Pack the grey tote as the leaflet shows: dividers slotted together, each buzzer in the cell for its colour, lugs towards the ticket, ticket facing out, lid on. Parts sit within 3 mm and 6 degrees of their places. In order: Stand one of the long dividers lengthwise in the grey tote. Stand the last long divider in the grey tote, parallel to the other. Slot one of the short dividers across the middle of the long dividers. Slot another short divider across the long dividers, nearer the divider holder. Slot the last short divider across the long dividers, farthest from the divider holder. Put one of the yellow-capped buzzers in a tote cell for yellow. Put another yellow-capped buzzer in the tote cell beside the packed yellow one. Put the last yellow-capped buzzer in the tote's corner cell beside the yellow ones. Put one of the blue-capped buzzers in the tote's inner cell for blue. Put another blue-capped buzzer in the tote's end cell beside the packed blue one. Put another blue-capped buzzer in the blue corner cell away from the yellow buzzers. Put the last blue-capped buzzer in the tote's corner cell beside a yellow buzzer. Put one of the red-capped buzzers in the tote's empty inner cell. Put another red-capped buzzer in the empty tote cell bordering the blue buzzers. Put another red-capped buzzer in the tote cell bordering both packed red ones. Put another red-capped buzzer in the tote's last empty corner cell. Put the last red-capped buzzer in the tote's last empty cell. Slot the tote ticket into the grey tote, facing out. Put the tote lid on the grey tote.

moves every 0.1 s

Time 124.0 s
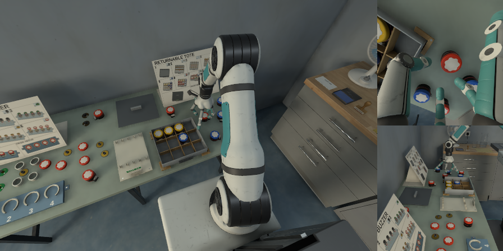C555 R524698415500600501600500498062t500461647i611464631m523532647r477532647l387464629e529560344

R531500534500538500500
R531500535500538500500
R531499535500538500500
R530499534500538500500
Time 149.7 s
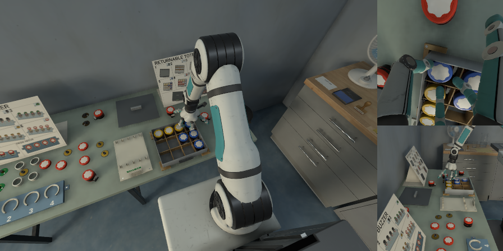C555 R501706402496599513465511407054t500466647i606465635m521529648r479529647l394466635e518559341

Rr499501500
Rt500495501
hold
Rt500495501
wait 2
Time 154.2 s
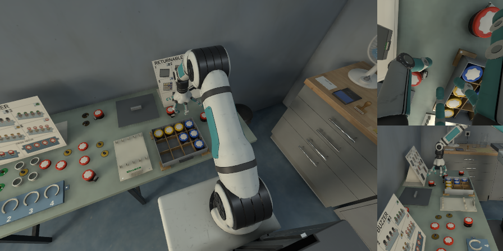C555 R489698424500600499475500403060t500462647i612464629m522531647r478530646l389464631e514570348

R452499517500501500500
R456500516500502500500
R468506512
R482512507501500501500
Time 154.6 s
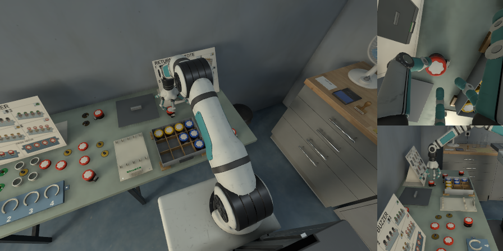C555 R473701431501600499473499404062t500461647i612464629m523532647r477531647l388464630e505582351

R493509503
hold
hold
hold
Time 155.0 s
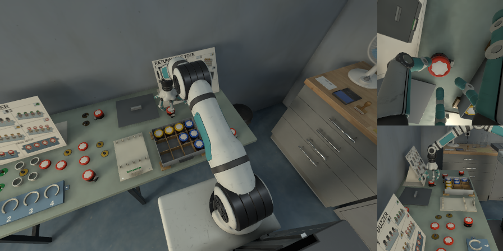C555 R471702431500600500473500404062t500461647i612464629m523532647r477531647l388464630e504584352

R501507500
R502515500
R502517500
R501513500
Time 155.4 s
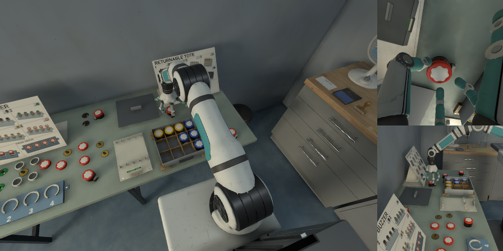C555 R471708432500600500473500404062t500461647i612464629m523532647r477531647l388464630e503588353

R501507499
hold
hold
Rt500502500m499498500r501499500l499500499
Rt500505500m497496500r503496500
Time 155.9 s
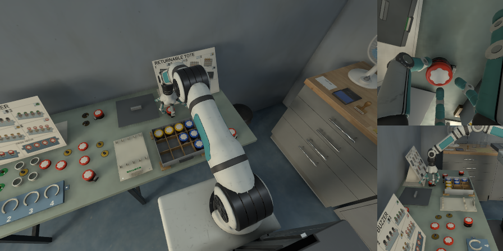C555 R471710432500600500473500404061t500462647i612464629m523532647r477531647l389464631e503589353

Rt500505500m497496500
Rt500505500m497496500r503496500l498499498
Rt500505500m497496500r503496500
Rt500501500m497496500r501500500
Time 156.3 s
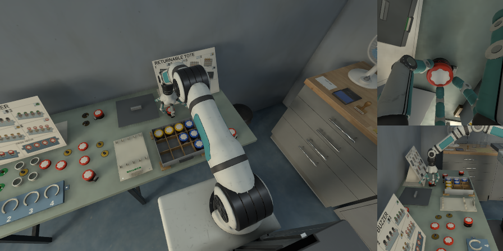C555 R471710432500600500473500404051t500467647i612464629m519527647r480528647l388464630e503589353

Rt500502499i499500501m499498499r501498499l499500499
Ri496501503l501500501
Rt500503499i496501504m500499499l502501501
Ri496501504m499499499l501500501
Ri496501503l501500501
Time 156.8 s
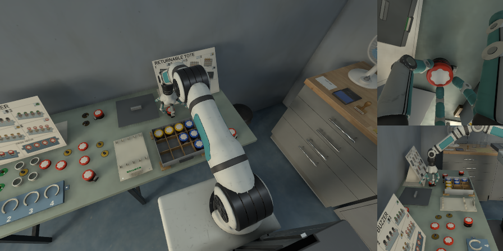C555 R471710431500600500473500404051t500467647i609464632m520527647r480527647l391464632e503589353

Ri499500501l504501503
Rl501501501
R501497500i499501501l501500500
R501488500i501500500l501501501
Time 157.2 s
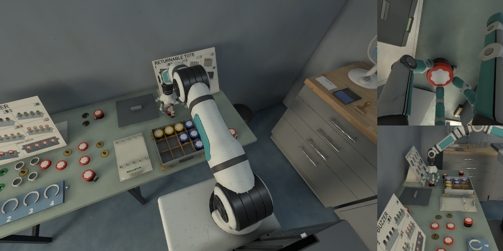C555 R471709432500600500473500404051t500467647i607465634m520527646r480527647l393465634e503589353

R501477499
R502467495
R503464490500501501500
R504474475
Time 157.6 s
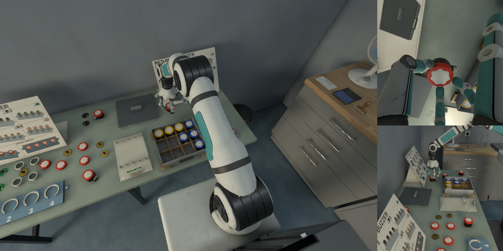C555 R472696428499600500472500404051t500467647i608465634m520527646r480527647l394466635e505579350

R506487461500501501500
R507495453500502501500
R508497451500502501500
R508499451500502501500
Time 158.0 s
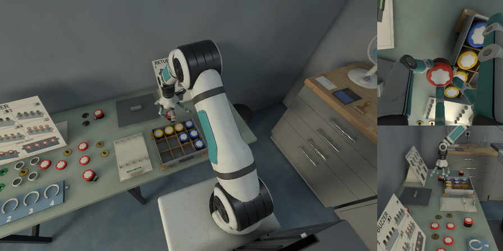C555 R475694408498600501470500405051t500467647i608465634m520527646r480527647l394466635e506563340

R508499452499502501500
R508499452499502501500
R507499452499502501500
R507499453499502501500
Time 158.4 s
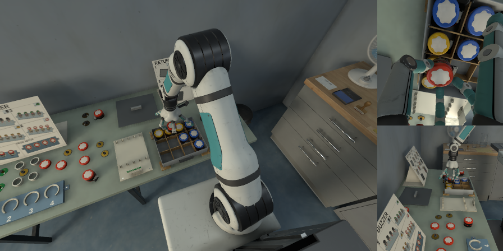C555 R477694387496600501467499406051t500467647i608465634m520527646r480527647l394466635e508552331

R507499456500501501500
R506502466500501501500
R504506478
R502505490
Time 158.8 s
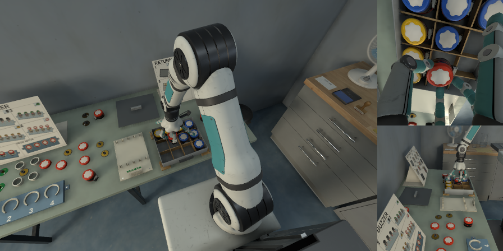C555 R479696374495600501465499406051t500467647i608465634m520527646r480527647l394466635e508547325

R502501497
hold
hold
R501508500500499502500
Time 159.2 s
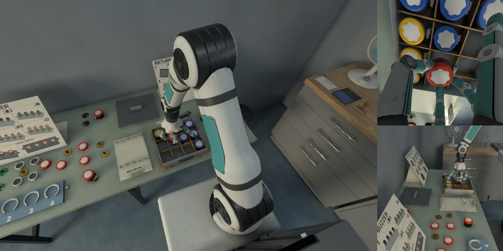C555 R479696374495600501466499406051t500467647i608465634m520527646r480527647l394466635e508547325

R501517501500499503500
R501520501
R501518500
R501516499
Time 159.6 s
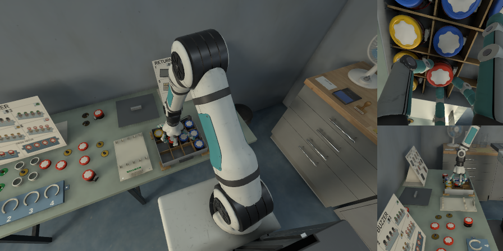C555 R479705374493600500466498406051t500467647i608465634m520527646r480527647l394466635e506552330

R501514499t500502499m500499500r501499500
R501508499t500501500i501500500m500499500
R501502500t500499500m500501500r499500500
Rm500501500r499500500
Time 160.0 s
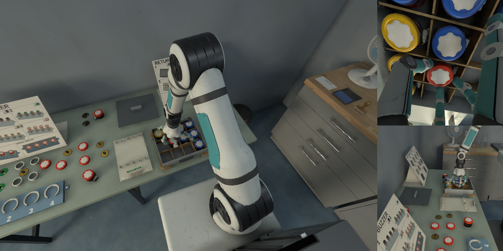C555 R479708374493600501466498406053t500466647i608465634m520528647r479528647l394466635e505555332

Rt500499500i500500501m501501500r499501500
Rt500499500m501501500
hold
Rt500499500i501499499l498499498
hold
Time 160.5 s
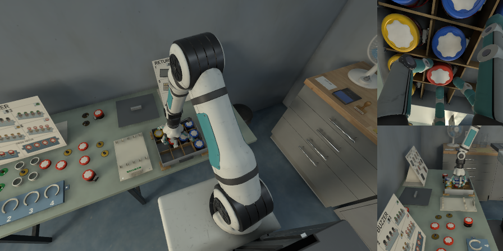C555 R479708374493600501466498406055t500465647i607465634m521529647r479528647l394466635e505555333

Rl498499498
Rt500499500
R501497500
R502488500
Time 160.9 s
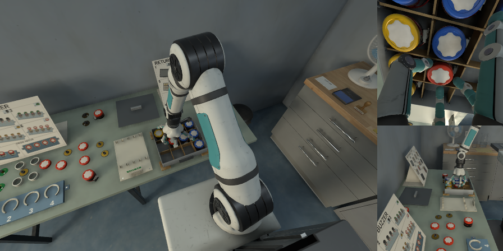C555 R479707374493600500466498406055t500464647i609464632m521529647r479529647l392465633e505555332

R505478502i501500499l499500499
R514476511i502500498l497499498
R525481521500500499500t500499500i503499497m501501500r500501500l496499497
R532489529t500497500m502503500r498503500
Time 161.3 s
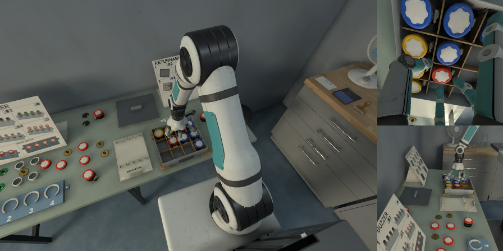C555 R486699381494600501466499406057t500464647i609464633m521529647r479529647l388464630e511550330

R534496533500500498500l499499499
R535499534500501498500i504499496
R536499533500501498500
R536499533500500498500
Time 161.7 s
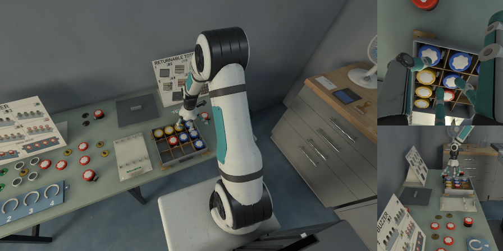C555 R502698396496600500465499406062t500461647i610464632m523532647r477531647l388463630e519553336

R535500534500500498500
R535499534500501498500
R535499533500501498500
R535499532
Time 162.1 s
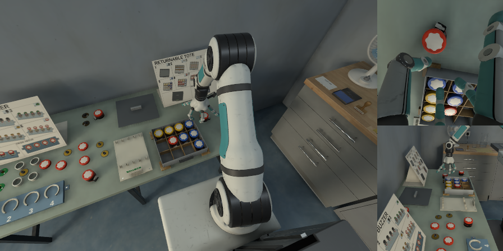C555 R517698411498600499465499406062t500461647i610464632m523532647r477531647l388463630e526559343

R532501530501501498500
R523507521
R513512511500500499500
R505508504
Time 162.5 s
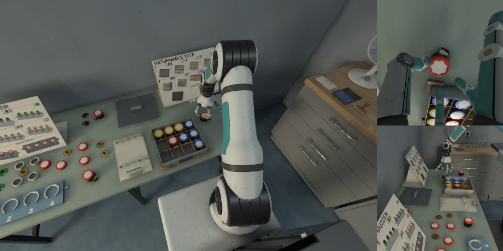C555 R526702419500600499464499407062t500461647i610464632m523532647r477531647l388463630e530566348

R501502501
hold
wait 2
R501499499
R501503499
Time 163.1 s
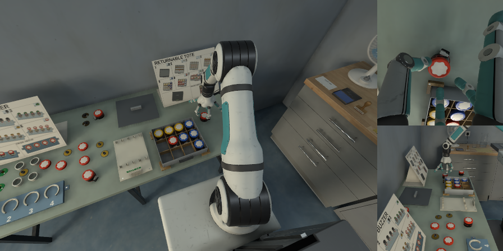C555 R526702420500600500464500407062t500461647i610464632m523532647r477531647l388463630e530567349

R500511500501500500500
R499516500
R500516500
R501511499
